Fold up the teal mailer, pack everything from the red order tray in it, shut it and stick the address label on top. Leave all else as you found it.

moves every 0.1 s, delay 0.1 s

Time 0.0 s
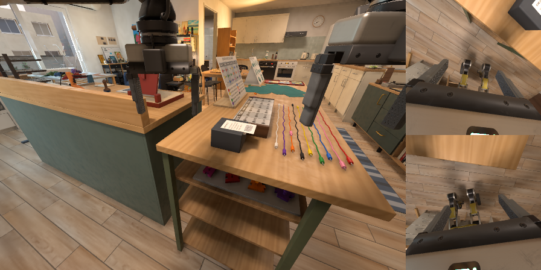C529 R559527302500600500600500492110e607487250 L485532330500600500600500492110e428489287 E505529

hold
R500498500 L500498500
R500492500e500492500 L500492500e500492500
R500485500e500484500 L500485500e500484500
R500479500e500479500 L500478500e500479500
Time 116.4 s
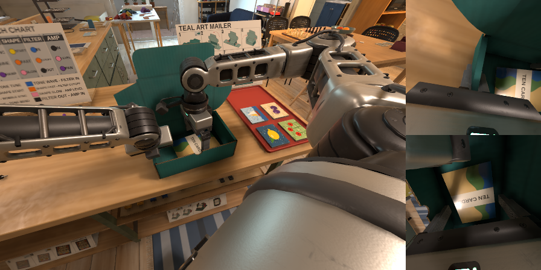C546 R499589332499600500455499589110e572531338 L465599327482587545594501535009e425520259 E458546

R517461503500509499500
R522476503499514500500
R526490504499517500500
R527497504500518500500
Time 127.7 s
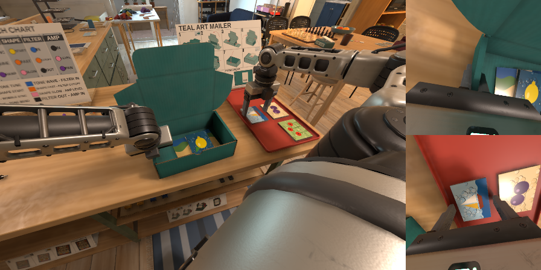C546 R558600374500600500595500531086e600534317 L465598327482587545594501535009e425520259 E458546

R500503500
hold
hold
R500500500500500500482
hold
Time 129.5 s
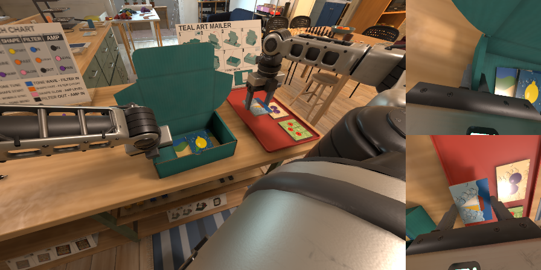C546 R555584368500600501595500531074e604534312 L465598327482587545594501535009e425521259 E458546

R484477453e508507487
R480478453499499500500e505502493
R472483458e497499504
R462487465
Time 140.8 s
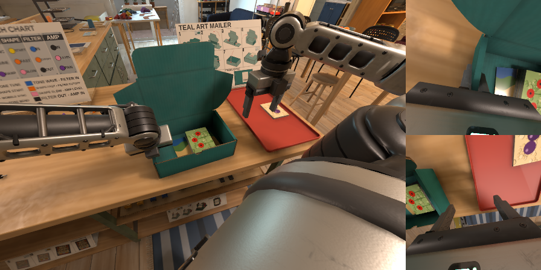C546 R553577348500600500595500532089e609536304 L465598327482587545594501535009e425520259 E458546

R534513535e501501497
R530515538500501499500
R528515540
R527516541
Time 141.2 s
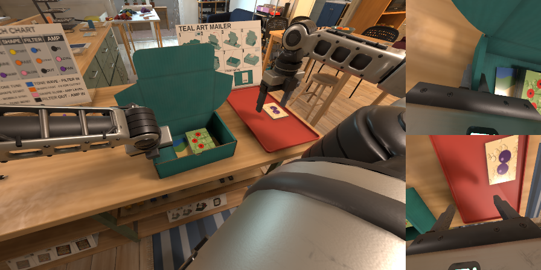C546 R567584364500600499595501531089e609535305 L465599327482587545594501535009e425521259 E458546

R526516542501501500500
R526516541
R525515538
R515509524
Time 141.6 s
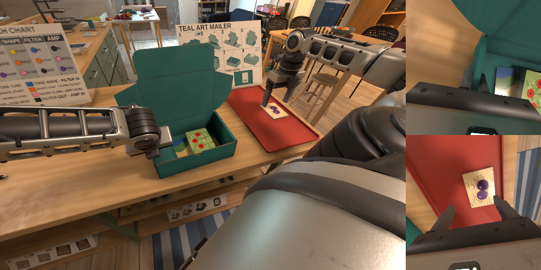C546 R579590381499600499595501530089e603534313 L465599327483587545594501535009e425521259 E458546

R504503509
R499500502
hold
hold
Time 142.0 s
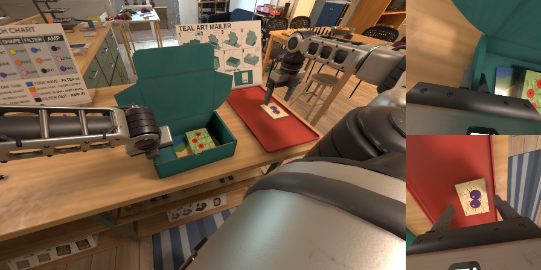C546 R580591383500600500595500530089e602534314 L465599327482587545594501535009e425521259 E458546

hold
R501512497
R502523495
R502524496
R500518498
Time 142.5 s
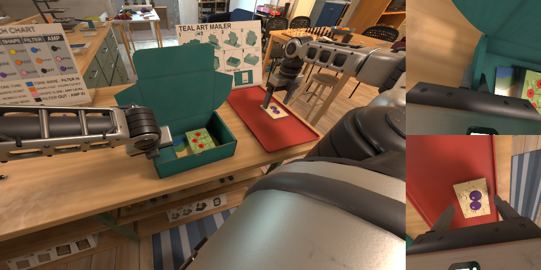C546 R581597382500600500595500530089e603534314 L465599327482587545594501535009e425521259 E458546

R500510499
R500503500
hold
hold
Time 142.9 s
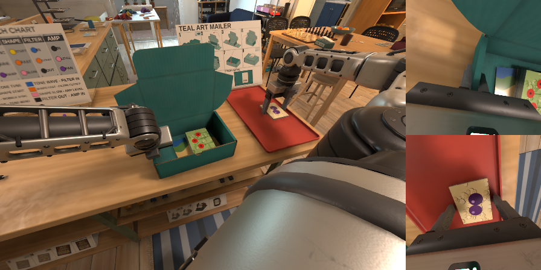C546 R581601381500600500595500530089e603534314 L465599327482587545594501535009e425521259 E458546

R500500500500500500479
hold
hold
hold
R500492500
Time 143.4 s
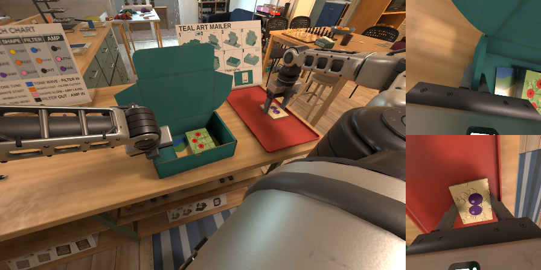C546 R581601381500600500595500530074e603534314 L465599327482587545594501535009e425521259 E458546

R500478500
R500476500
R500487500
hold
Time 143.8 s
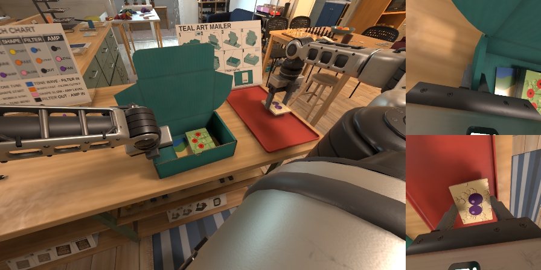C546 R581594382500600500595500530074e603533313 L465599327482587545594501535009e425521259 E458546

hold
R491484490e503504493
R482470478
R474470468
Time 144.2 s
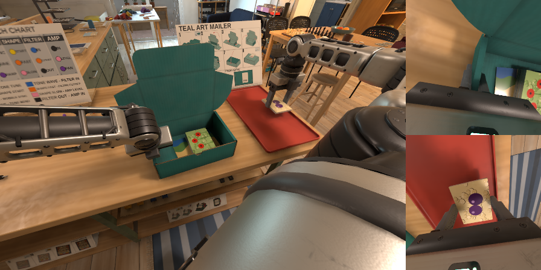C546 R578589379500600500595500530074e605534310 L465599327483587545594501535009e425520259 E458546

R470479462500499500500
R467483459
R466483458
R466483458e502505495
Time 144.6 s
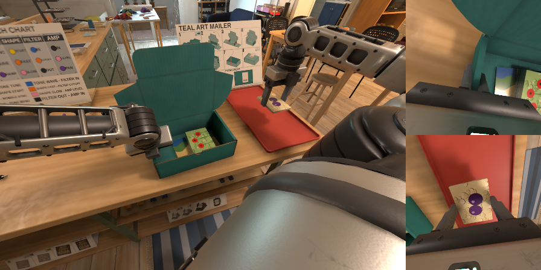C546 R565579363500600501595499531074e609534305 L465599327482587545594501535009e425520259 E458546

R465484459499499500500
R461486463
R457489466
R452493472499499501500
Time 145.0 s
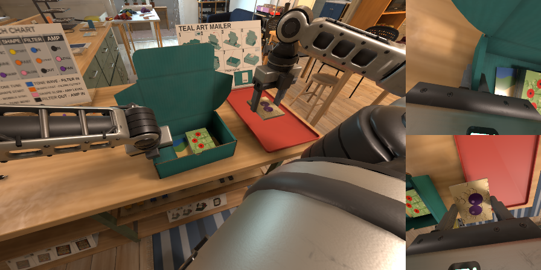C546 R549573346501600501595499532074e607535308 L465599327482587545594501535009e425521259 E458546

R449496477
R446498482
R445500485499499500500
R446501487
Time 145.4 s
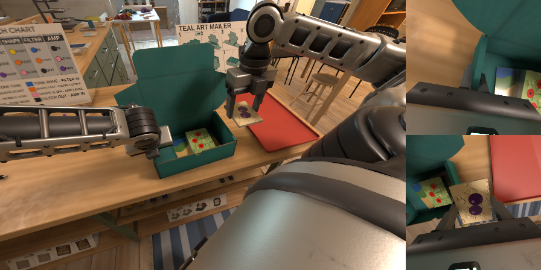C546 R530571338500600501594499533074e598532319 L465599327482587545594501535009e425521259 E458546

R447504488
R453515491500499501500
R462528495e466501518
R477538499e482505510
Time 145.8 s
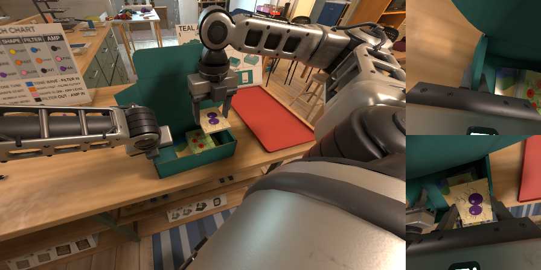C546 R506576333501600500594499534074e576530336 L465599327482587545594501535009e425521259 E458546

R490541502e494508503
R499535502
R501524501
R501512500
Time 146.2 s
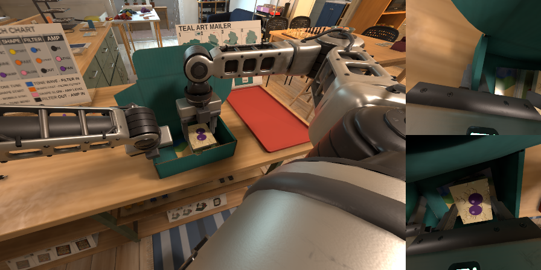C546 R502590333500600500594500534074e573532337 L465599327483587545594500535009e425521259 E458546

hold
hold
R500500501
hold
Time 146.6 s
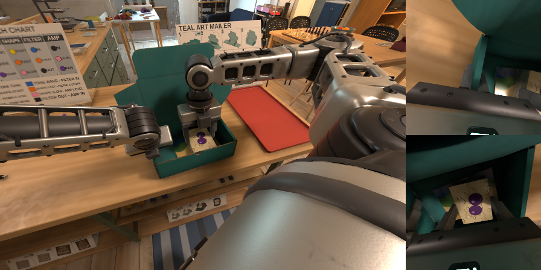C546 R502593333500600500594500534074e574533337 L465599327482587545594501535009e425520259 E458546

R500500500500500500511
R500498500
R500496500
R500494500
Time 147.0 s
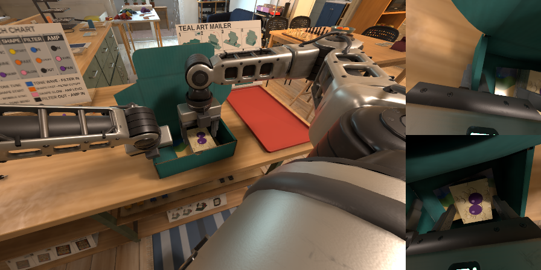C546 R502592333500600500594500534085e574533337 L465599327482587545594501535009e425520259 E458546

R501490500
R502475500
R506461501
R519463503
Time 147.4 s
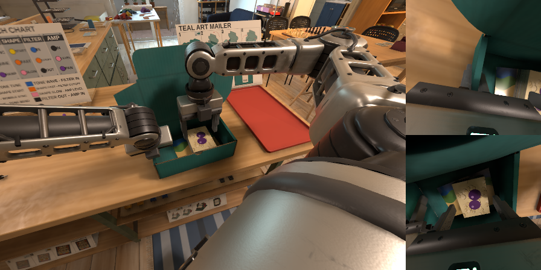C546 R503582333500600500594500534085e575531336 L465599327482587545594501535009e425520259 E458546

R534473505
R543481507
R545484508
R546486508
